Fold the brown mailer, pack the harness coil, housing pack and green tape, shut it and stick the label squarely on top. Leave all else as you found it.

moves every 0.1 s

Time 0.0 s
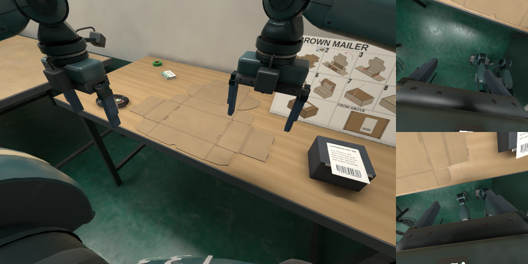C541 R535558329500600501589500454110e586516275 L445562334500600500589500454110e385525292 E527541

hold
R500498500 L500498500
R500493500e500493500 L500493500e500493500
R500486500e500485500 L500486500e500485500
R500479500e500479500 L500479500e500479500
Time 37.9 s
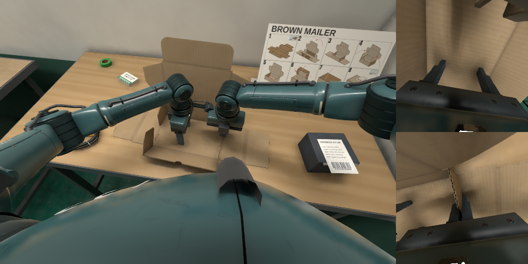C554 R526634347504599515597500477003e582551302 L491636348500600501476501403075e427578308 E509554

L498481498
L497461499499500500469
L491448497
L483447492
L473455488500500500500
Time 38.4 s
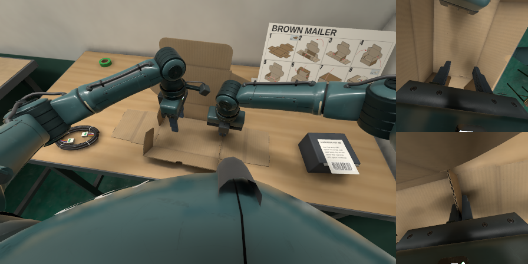C554 R526634348503599515597500478003e582552301 L486615344500600500476500403048e421572310 E509554

L465467485
L455482483e456486483
L450496483
L457508486
L472516491
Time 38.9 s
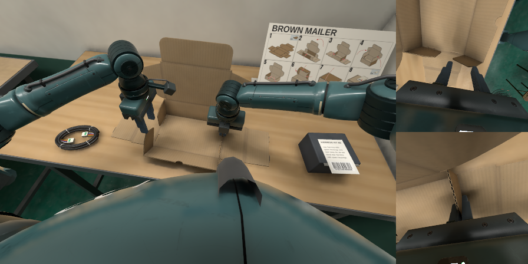C554 R526634348503599516597500477003e582552301 L465610336500600500476500403045e400566300 E509554

L487519497
L496517502
L502511509
L505504516
L505505520
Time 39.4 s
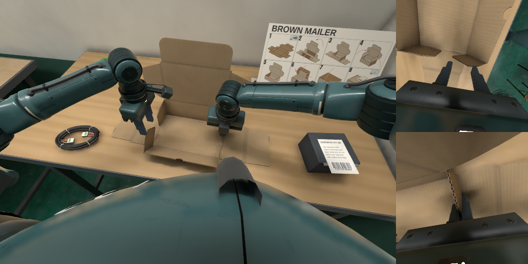C554 R526634348503599516597500478003e582552301 L463614340500600500476500403045e399567299 E509554

L505506521
L504508521
L505509522
L505510521
L505511520
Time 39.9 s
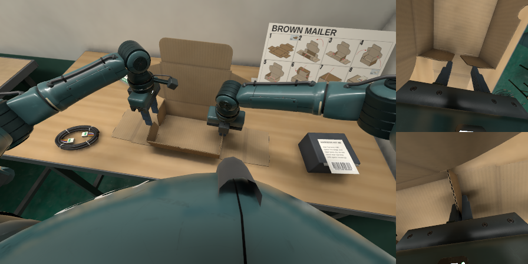C554 R526634348504599516597500477003e582552301 L466616351500600499476499403045e406567304 E509554

L505512516
L506513511501500500506
L508513505
L511515501501499500512
L514518499
